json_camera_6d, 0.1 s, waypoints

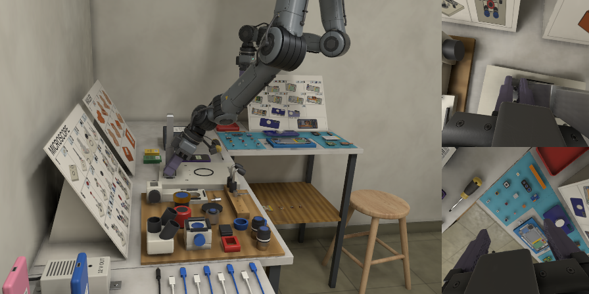R 107 -275 1697, -5 95 30, 31 -28 91, 94. L -168 75 1271, -57 80 19, -13 -31 94, 13. Base. Camera 515, 5 -95 -31
{"right": {"position": [0.107, -0.275, 1.697], "rotation": [-0.950, -0.138, 0.281, 0.309, -0.276, 0.910], "gripper": 0.094}, "left": {"position": [-0.168, 0.075, 1.271], "rotation": [-0.813, -0.511, -0.279, -0.128, -0.311, 0.942], "gripper": 0.013}, "base": [0.000, 0.000, 0.000]}

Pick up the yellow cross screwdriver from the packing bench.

{"right": {"position": [0.078, -0.217, 1.671], "rotation": [-0.981, 0.015, -0.191, -0.186, -0.309, 0.933], "gripper": 0.050}, "left": {"position": [-0.131, 0.043, 1.267], "rotation": [-0.812, -0.512, -0.281, -0.129, -0.312, 0.941], "gripper": 0.013}, "base": [0.000, 0.000, 0.000]}
